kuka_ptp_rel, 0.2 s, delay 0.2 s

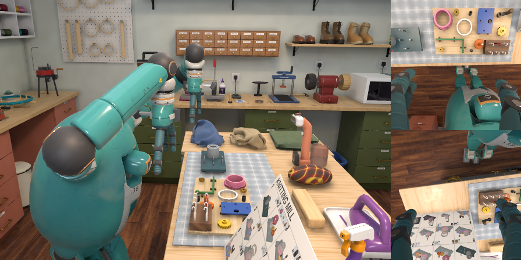R joints 118 88 -59 117 130 -112 -23, 307 -259 1218, 0 0 -100, 0 100 0, 126, tips 0 -75 146, 12 74 147, -12 74 147. L joints 122 68 -60 109 -53 109 -12, 339 151 1224, 0 0 -100, 0 -100 0, 126, tips 0 75 145, 12 -74 147, -12 -74 147. Torso joints 468. Base. Camera 476 -1019 1540, -11 95 -30, 99 12 1

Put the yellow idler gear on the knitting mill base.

R: PTP_REL {A1 0.09, A2 -0.26, A3 -0.04, A4 -0.06, A5 -0.01, A6 -0.01, A7 0.20}
L: PTP_REL {A1 -0.12, A2 0.20, A3 0.03, A4 0.04, A5 -0.02, A6 0.00, A7 -0.18}
SET_base({forward 6.6, left -13.2, turn_left 0.46})
